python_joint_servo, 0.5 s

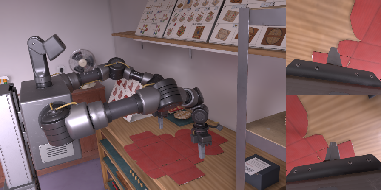R joints 100 10 -127 60 -63 25 -29, 655 -203 58, 1 -1 -100, -13 -99 1, 0. L joints 99 11 -129 62 -62 25 -33, 648 209 48, -1 2 -100, 5 -100 -2, 0. Torso joints 690. Base. Camera 38 -1128 720, 34 89 -30, 92 -38 -9
right.servo_j([1.739, 0.175, -2.223, 1.052, -1.096, 0.429, -0.512])
right.gripper.move(0.000)
left.servo_j([1.735, 0.187, -2.246, 1.082, -1.074, 0.429, -0.575])
left.gripper.move(0.000)
torso.move(0.690)
base.move(0.000, 0.000, 0.000)

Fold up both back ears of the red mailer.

right.servo_j([1.693, 0.094, -2.240, 0.886, -1.124, 0.483, -0.759])
left.servo_j([1.724, 0.193, -2.213, 1.068, -1.104, 0.413, -0.599])
torso.move(0.689)
